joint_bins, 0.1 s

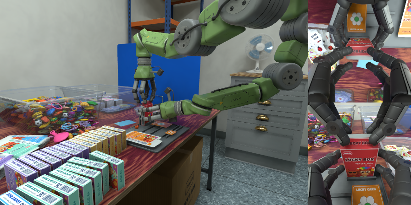R joints -35 -24 29 71 86 40 -8, 547 -46 58, 97 -1 -26, -1 -100 0, 66, tips 18 -41 147, 18 41 147, -18 41 147, -18 -41 147. L joints -27 26 33 43 46 -127 -18, 564 -47 114, -1 0 -100, 0 100 0, 27, tips 18 22 147, 18 -22 147, -18 -22 147, -18 22 147. Torso joints 663. Base. Camera 98 622 269, 52 -83 -20, -85 -53 1

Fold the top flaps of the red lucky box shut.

128 128 128 128 128 128 128 131 128 130 128 128 126 128 128 126 128 128 130 128 128 128 128 128 128 128 128 55 128 128 128 128 128 128 128 128 128 128 128 128 128 128 128 128
